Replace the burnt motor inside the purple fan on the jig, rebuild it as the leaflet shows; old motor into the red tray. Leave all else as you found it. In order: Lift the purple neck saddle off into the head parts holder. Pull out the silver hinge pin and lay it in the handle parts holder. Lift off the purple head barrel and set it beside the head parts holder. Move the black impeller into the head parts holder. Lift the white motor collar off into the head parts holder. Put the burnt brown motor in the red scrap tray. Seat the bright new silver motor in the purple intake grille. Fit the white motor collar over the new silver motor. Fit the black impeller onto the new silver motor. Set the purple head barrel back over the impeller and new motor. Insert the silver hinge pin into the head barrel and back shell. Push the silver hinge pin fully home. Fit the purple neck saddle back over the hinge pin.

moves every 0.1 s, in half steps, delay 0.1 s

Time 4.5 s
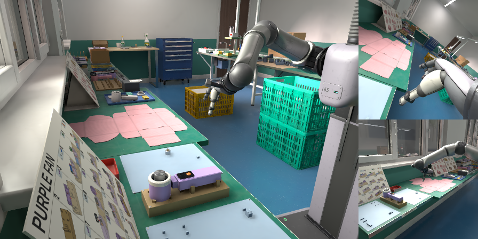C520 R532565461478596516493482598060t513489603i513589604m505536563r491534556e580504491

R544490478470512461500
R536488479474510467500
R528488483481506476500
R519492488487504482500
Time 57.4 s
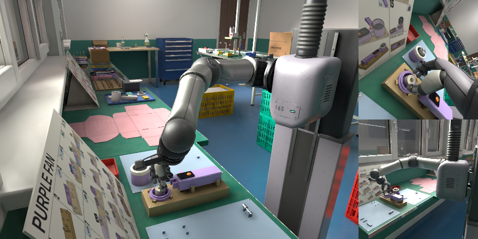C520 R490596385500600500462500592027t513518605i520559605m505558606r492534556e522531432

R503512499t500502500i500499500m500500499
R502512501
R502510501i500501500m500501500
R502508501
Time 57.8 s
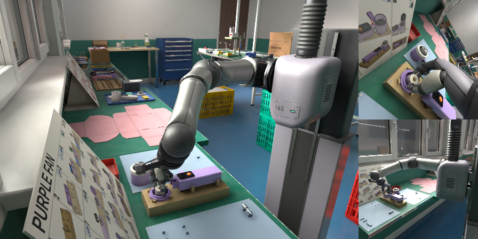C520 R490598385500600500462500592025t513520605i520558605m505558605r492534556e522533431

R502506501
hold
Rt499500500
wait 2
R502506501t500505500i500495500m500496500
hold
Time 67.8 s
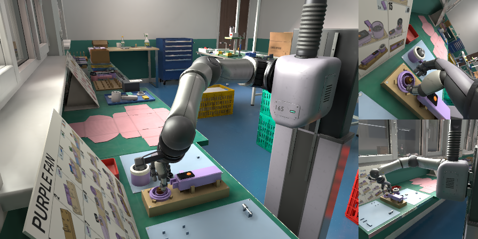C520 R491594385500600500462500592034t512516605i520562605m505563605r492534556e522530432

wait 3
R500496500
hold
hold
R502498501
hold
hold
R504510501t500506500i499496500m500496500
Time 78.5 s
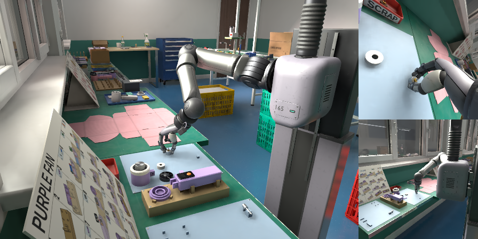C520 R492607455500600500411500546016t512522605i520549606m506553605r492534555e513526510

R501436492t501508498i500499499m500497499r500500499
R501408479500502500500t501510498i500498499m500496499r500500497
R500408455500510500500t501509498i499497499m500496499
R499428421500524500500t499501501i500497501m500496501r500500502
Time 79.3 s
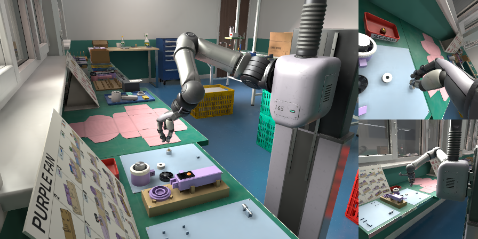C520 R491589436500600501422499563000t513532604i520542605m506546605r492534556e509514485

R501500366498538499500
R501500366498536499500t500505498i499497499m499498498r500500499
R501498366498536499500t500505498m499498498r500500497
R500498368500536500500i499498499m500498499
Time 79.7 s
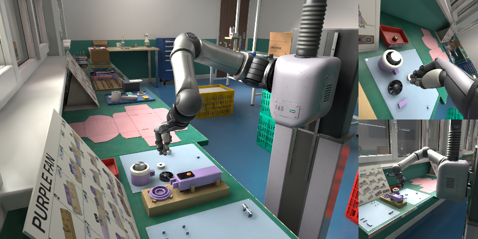C520 R491589412500600501439500579000t513535604i520542605m505542605r492534555e510516459

R501502370499536502500r500500497
R501512377499536502500
R502526403497530501500r500501498
R501538441
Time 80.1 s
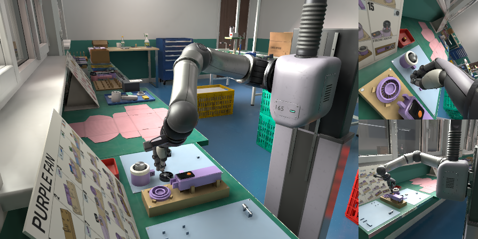C520 R491590390501600501457499590000t512535604i520542605m506542605r492534552e520527436

R501536475
R498522493
hold
hold
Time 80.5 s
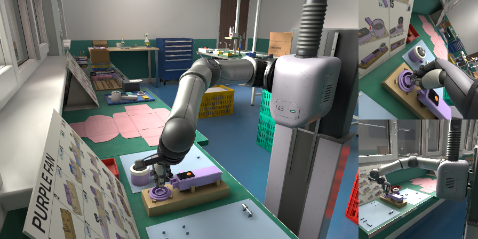C520 R491596385500600500462500592000t512535604i520542605m506542605r492535551e522532431

hold
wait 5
R503498503
hold
hold
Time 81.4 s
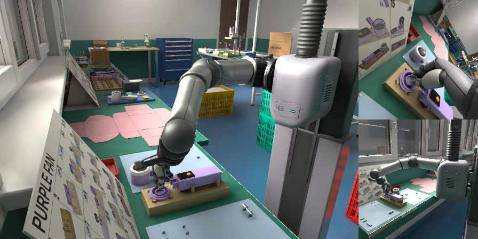C520 R490596385500600500462500592000t512535604i520542605m506542605r492535551e522531432

hold
R501478503
R502458511500498500500t500499500i500503501m500503500r500500501
R503454544500488500500t500489500i501512501m501512500r500499503
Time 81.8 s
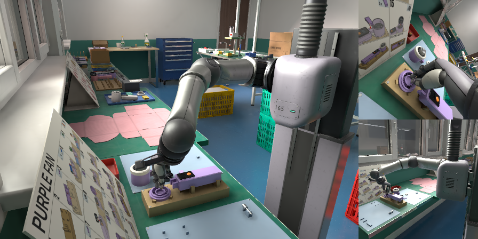C520 R490594385500600500462500592000t512535604i520542605m506542605r492535551e521529433

R504466581500476500500t500483500i501518500m500514500r500499504
R504480610500468500500t500484500i500516499m499516500
R505490624500466500500m499510500r500500502
R508496627500466500500
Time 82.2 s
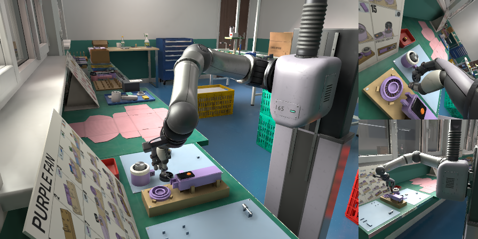C520 R490589399500600500449500586026t512519604i521559605m505559605r492534555e513518451

R508498627501464498500
R508498627503464499500
R508498627503464499500
R508500627502464501500e498502649
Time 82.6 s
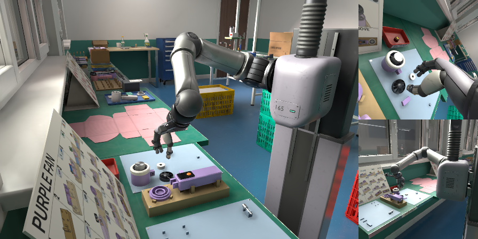C520 R491589424500600500430500572032t512517604i520561605m505562605r492534555e509513475

R508500627500464500500
R508500627501464498500
R509506621501464498500
R508532599502470501500
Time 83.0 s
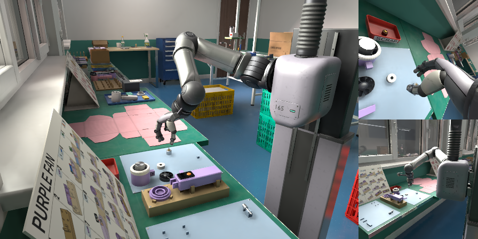C520 R492589443500600500418500557032t512517604i520561605m505562605r492534555e512517503

R507558573502478501500
R506568541
R505560517
R503538503
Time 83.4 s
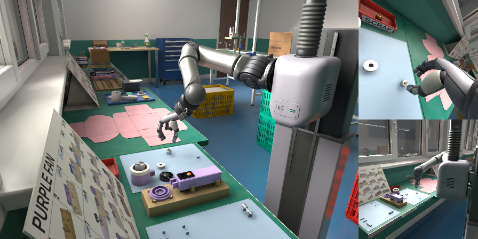C520 R493598455500600500411500546032t512517604i520561605m505562605r492534555e515526514

R500518500500500500500
R500504500
hold
hold
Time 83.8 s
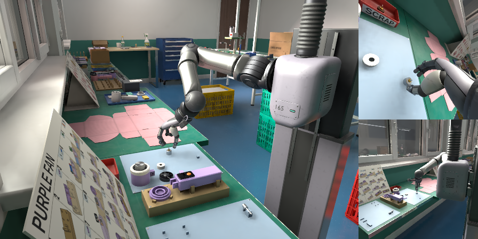C520 R493601456500600500411500546032t512517604i520561605m505562605r492534555e515526513

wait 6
R501500498
R501500496
hold
hold
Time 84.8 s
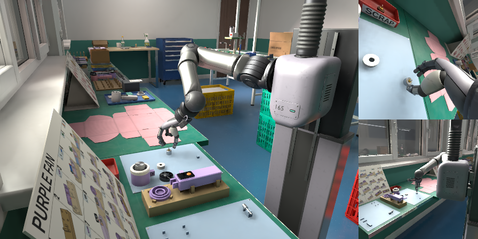C520 R493601455500600500411500546032t512517604i520561605m505562605r492534555e514526513

hold
R503510499t500504500i500497500m500496500
R503524499i499500501m500499500
R503532499t501508499i499498500m500497499r500500498
R503532499t500501500i499500500m500499500r499500500
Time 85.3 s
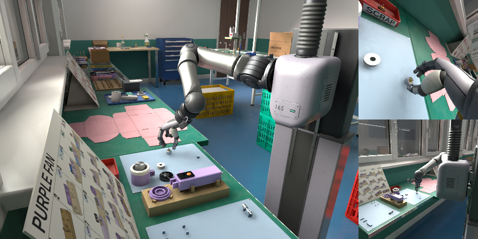C520 R493604455500600500411500546027t512520604i520560605m505560605r492534555e513526511

R503522499t500505499i500497499m500497499r500500499
Rt500498500i501498500m500499500r500500501
Rt500502500i500499500m500499500
R501500498t500498501i500499501m500500501
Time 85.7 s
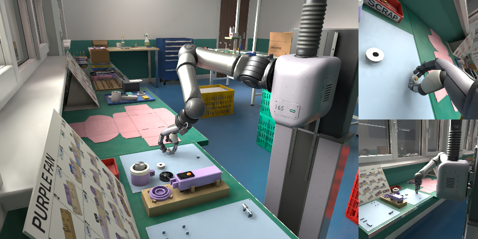C520 R493608455500600500411500546022t513523604i520558605m505558605r492534555e513526510

Rt500503500i500499500m500499500
Rt500498500m500500501
Rt500504500i500495500m500496500
Rm500495500
Ri500496500m500495500
Rt500499500i500495500m500499500
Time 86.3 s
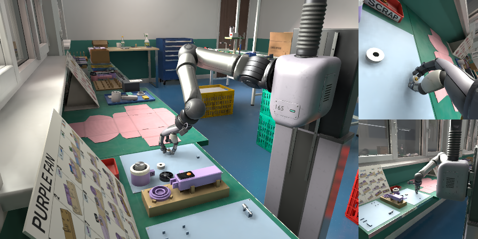C520 R493608455500600500411500546016t513525604i520553605m505554605r492534555e513526509

Ri500495500
Ri500495500m500501500
Rt500504499i500499499m500498499
Rt501510498i499499499m500496499r500500498
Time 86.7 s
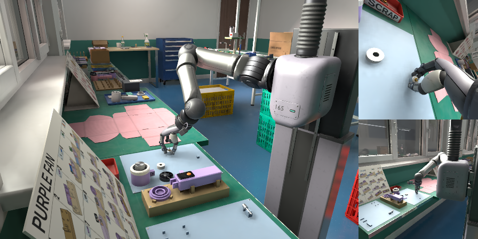C520 R493608455500600500411500546015t513523604i520549606m505554606r492534555e513526509

Rt500508499i499499499
Ri499498499m500495498r500500497
Rt500506498i500497499m500494498
Rt500508498i500496499m500493498r500500498
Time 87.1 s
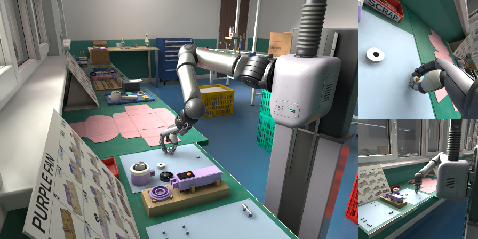C520 R493608455500600500411500546012t513526605i519549605m505554605r492534553e513526509

Rt500509497r500500498
Rt500510497r500500498
R503496499m499493497r500500498
R501488498t500510497i499497499r500500498
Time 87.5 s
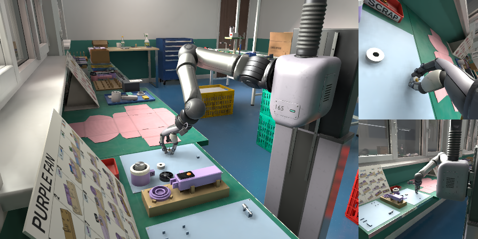C520 R493608455500600500411500546011t513527604i520548605m506553606r492534550e513526509

R500474500m500492497r500501498
R500450500t500511497r500501498
R501430496
R502416477500506500500r500501499e506480500
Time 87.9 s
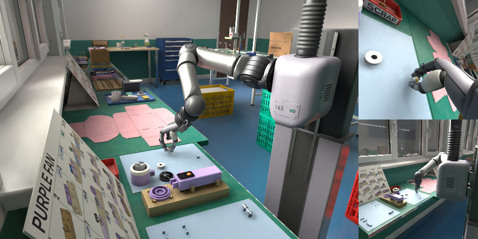C520 R493601455500600500411500546011t513527604i520548605m506553606r492535548e515525513

R500416453500512500500
R498438420502522501500t500512496m499491496
R497464394502530501500
R497486377500534500500t500513496i499496499
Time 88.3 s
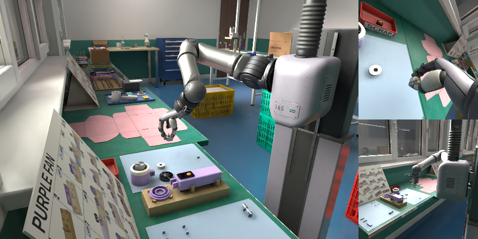C520 R492590447500600500416499554011t513527604i520548605m505553606r492536547e511516500

R497496371498536499500
R499498371498536499500
R499498371500536500500
R499498370500536500500
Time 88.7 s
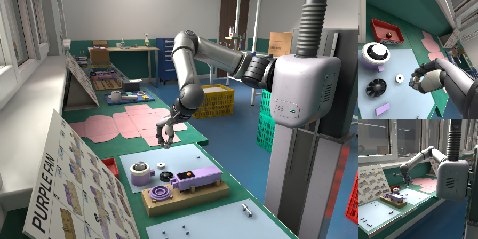C520 R491589425500600501429499571010t513527604i519547605m505553606r492536547e509513473

R499500370498536499500
R499500371497536501500
R498500373497536501500
R498508380499534502500
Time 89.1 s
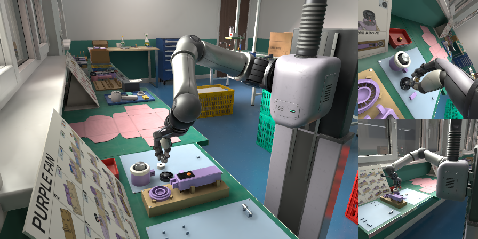C520 R491589403500600501446500584010t513527604i519547605m505553606r492536547e514519449

R499518393500532500500
R502532426
R501538462497510501500
R499530487
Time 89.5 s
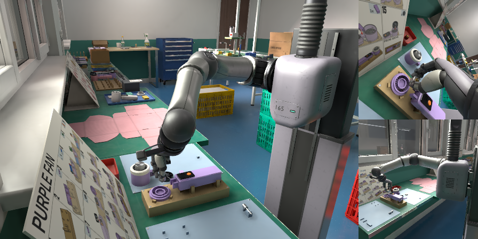C520 R491593386501600501461499592010t513527604i519547605m505553606r492536547e522530432

hold
hold
hold
hold
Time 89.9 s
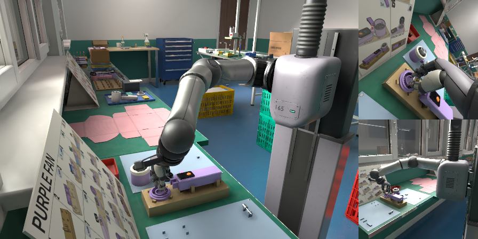C520 R490596385500600500462500592010t513527604i519547605m505553606r492536547e522532431

hold
hold
Rt499512496
hold
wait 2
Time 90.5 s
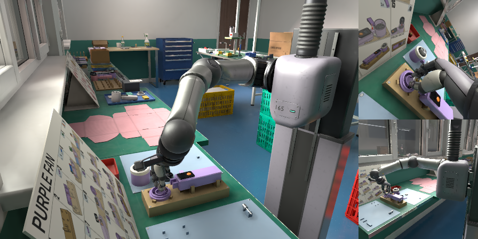C520 R490596385500600500462500592010t512527604i519547605m505553606r492536547e522531431

hold
R503498503
hold
hold
hold
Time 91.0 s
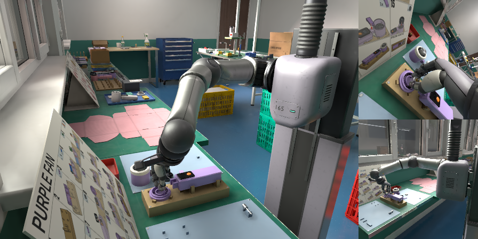C520 R490596385500600500462500592010t512527604i519547605m505553606r492536547e522531432

R498500499
R496504500
R496508500
R497512501
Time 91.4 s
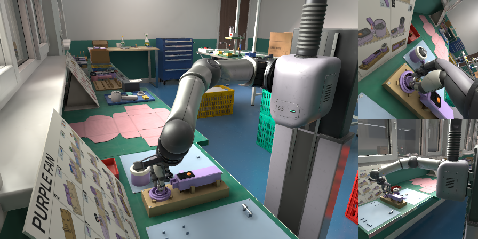C520 R490597385500600500462500592010t512527604i519547605m505553606r492536547e522532432

R500514500
R502514501
hold
hold
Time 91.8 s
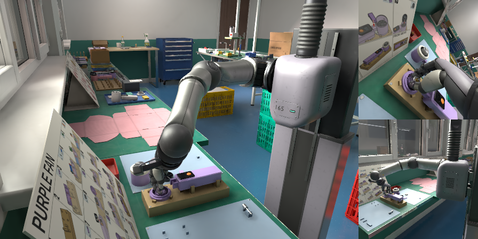C520 R489599385500600500462500592010t512527604i519547605m505553605r492536547e522533431

hold
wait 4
Rt500507498i500499499m500495498
R503498499t500501500i500499500m500499500
Rt500499500i500502500m500502500
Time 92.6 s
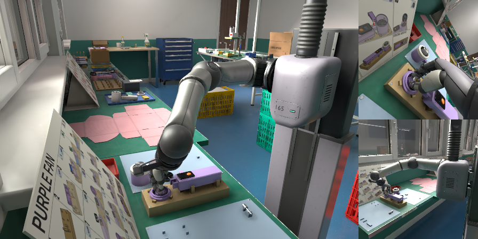C520 R489599385500600500462500592011t512526604i519547605m505553605r492536547e522533431

R502494501t500498500i500503500m500503500
R502482501t500497500i500504500m500504500
R500466504t500492500i500511501m500508500r500499502
R501450526t500489500i500515501m500510500r500499504
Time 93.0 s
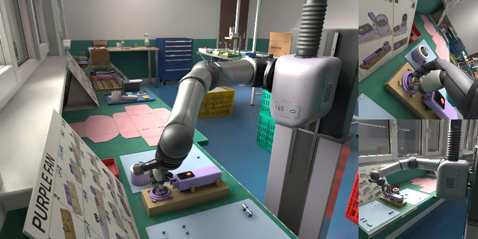C520 R489598385500600500462500592018t512523605i519551605m505557605r492536547e522532432

R499444555r500499504
R496456590i500507500r500499505
R496476614r500499504
R495490628
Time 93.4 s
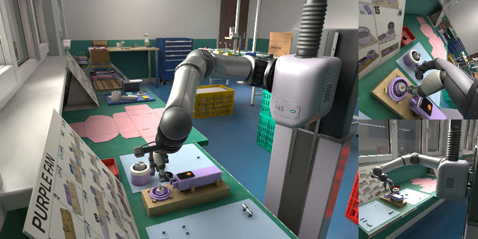C520 R489590395500600500461500592039t512513604i519565606m505566605r492534553e515522445

R496498633r500500502
R495502635
R497510629
R498540608e480512593
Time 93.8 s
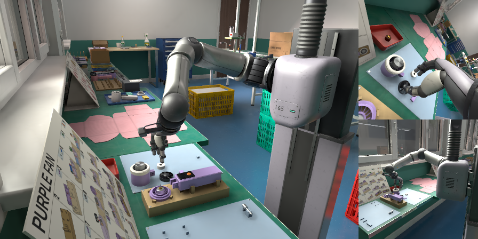C520 R487590418500600499461501592040t512513604i520565606m505566605r492534555e509517467

R498568580
R500578545
R501566520
R502540505
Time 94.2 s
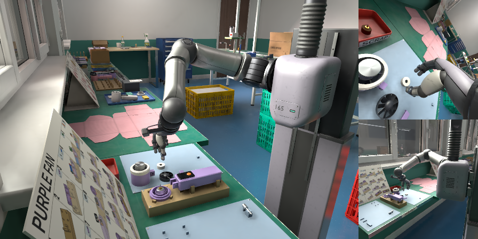C520 R487600431500600500462500592040t512513604i519565606m505566605r492534555e506522474

R502518501
R502504501
hold
hold
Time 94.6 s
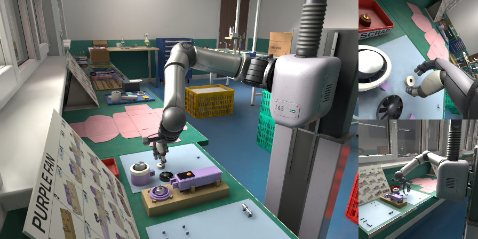C520 R487604431500600500462500592040t512513604i519565606m505566605r492534555e506523473

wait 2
R503508499t501505500i500494500m500495500
R503516499
R504522500t500505500i500494500m500495500
R504522500t500504500i500494500m500495500
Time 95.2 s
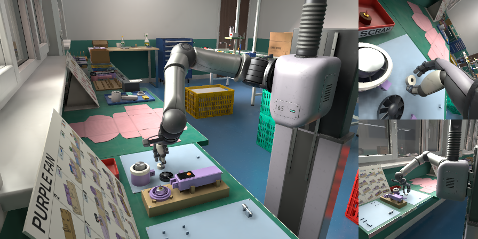C520 R487607431500600500462500592030t513517605i519560606m505561605r492534555e506524472

R503514499t500504500i500494500m500495500
Rt500504500i500494500m500495500
Rt500505500i500493500m500495500
Rt500499500i500499499m500495500
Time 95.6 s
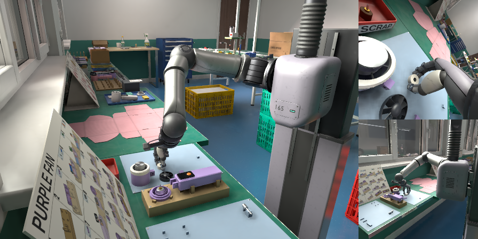C520 R487608431500600500462500592022t512520605i520554606m505556606r492534555e506525472

R503500499t500502500i500496499m500499500
Rt501511497i499494498m500497498r500500499
Rt502520494i499490497m500494496r500500497
Rt503524492i498488496m500491496
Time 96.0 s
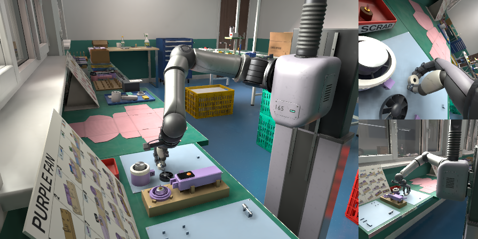C520 R487608431500600500462500592020t512521604i520553606m505554605r492534554e506525472

R503500499
Rm500490496r500500498
Rt502521493r500500498
Ri498487496r500500498
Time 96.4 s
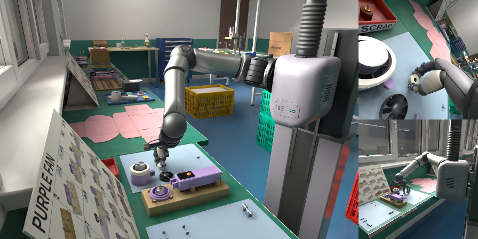C520 R487608431500600500462500592019t512522604i520553606m505555605r492534551e506525472

hold
Rr500500498
hold
R503496499
R503488499t503521493r500501498
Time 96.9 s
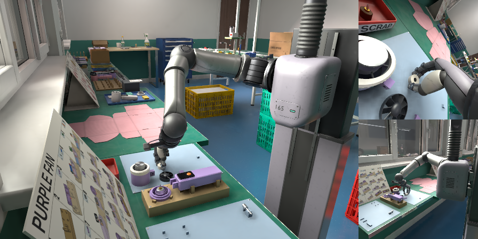C520 R487608431500600500462500592019t512522604i520552606m506555605r492534549e506525472

R501474498
R501456498
R502432494
R503410486r500501499
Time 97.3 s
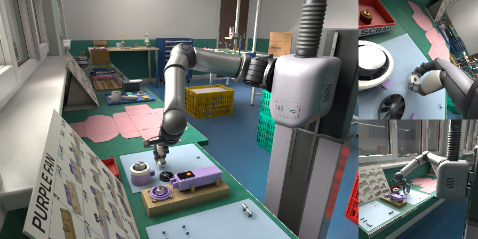C520 R487604431500600500462500592019t512522604i520552606m506555605r492535547e506522473

R506410462
R507432428
R510460399
R510482382
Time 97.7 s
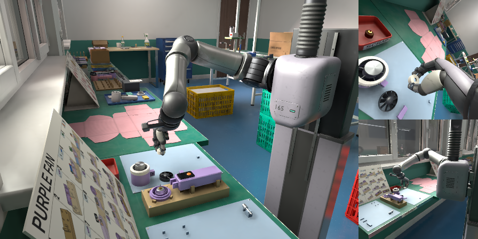C520 R488590423500600500462500592019t512522604i520552606m506555605r492536546e509517467

R511494378
R512498376
R511500378
R510500380
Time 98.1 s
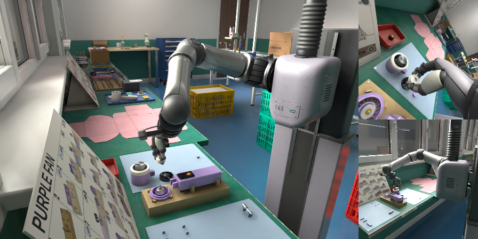C520 R489589403500600500462500592019t512522604i520552606m506554605r492536546e514521447

R510508399
R509518431t504521493
R506522462499500502500
hold
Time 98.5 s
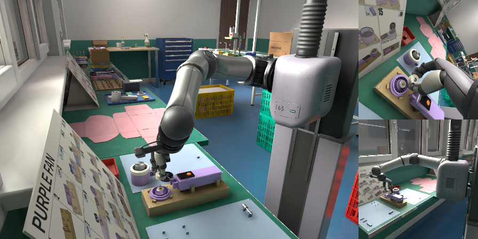C520 R491591386501600500462500592019t513522604i520552606m506554605r492536546e521528433

R501506496
hold
hold
hold
